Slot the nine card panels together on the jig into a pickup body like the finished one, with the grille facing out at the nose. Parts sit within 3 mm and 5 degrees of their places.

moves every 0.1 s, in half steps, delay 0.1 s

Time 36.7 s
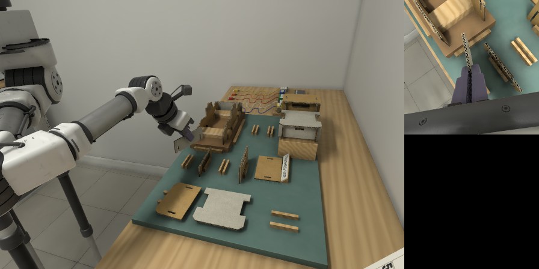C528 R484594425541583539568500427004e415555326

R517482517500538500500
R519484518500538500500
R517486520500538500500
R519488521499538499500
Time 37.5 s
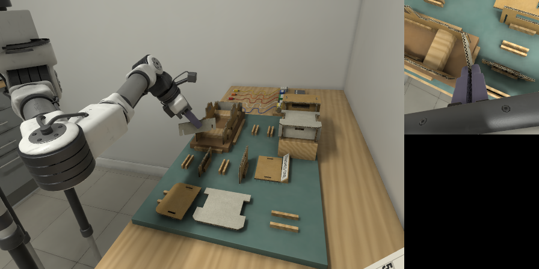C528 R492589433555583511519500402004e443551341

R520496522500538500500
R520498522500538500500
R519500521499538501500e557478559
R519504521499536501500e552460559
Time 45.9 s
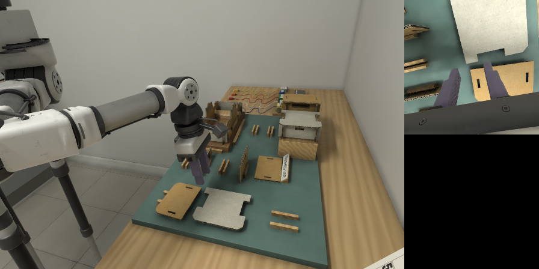C528 R493603382516599495466501406038e416542326

R499516499
R499532499
R499542501500502500500
R500544503
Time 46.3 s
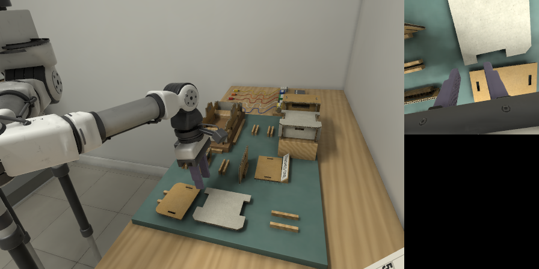C528 R493608382516599495465500406038e416545326

R499536501
R500526500
R500512500
hold
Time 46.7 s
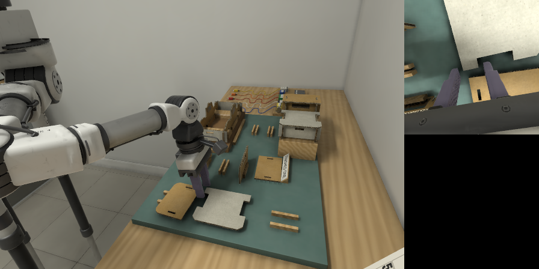C528 R493614383516599494465500406038e417547326

hold
R500500500500500500479
hold
hold
hold
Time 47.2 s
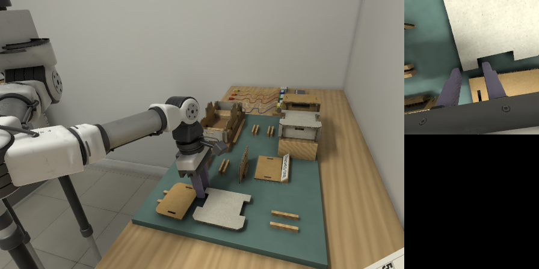C528 R493614383516599494465500406023e417547326

hold
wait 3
R500482500
R500462506
R499440524
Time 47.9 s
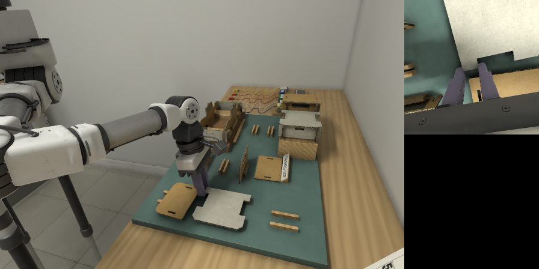C528 R493612383516599494465500406022e417545326

R498430548
R498436571
R498450588500498500500
R497462598
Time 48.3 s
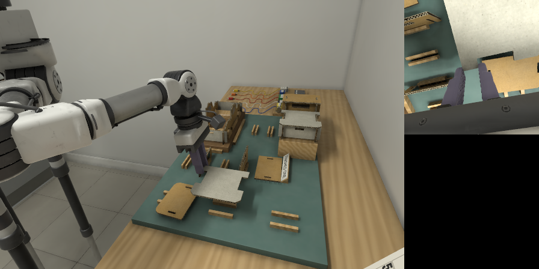C528 R492598394516599494465500406022e426539330

R497470600
R497478600
R497482603e580492558
R497486603e579492565
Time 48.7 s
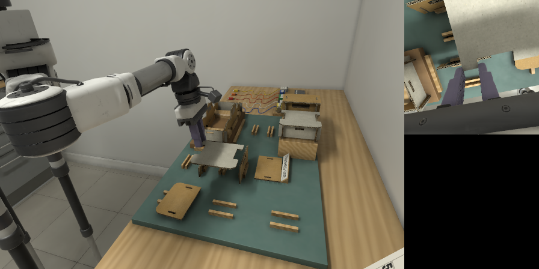C528 R492592416516599494466500406022e443535341

R497490603e576494571
R497494603
R496498605500498500500
R496500605
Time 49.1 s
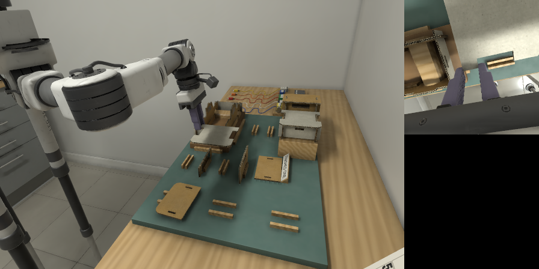C528 R491590438516599494466500406022e459533357

R496504605
R497508603
R498512596
R498516574
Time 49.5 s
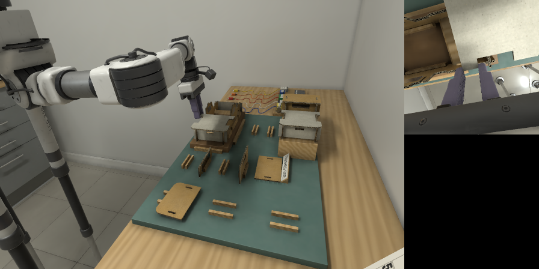C528 R491591460516599494466500406022e470533377

R498520548
R499512524
R500504508
hold
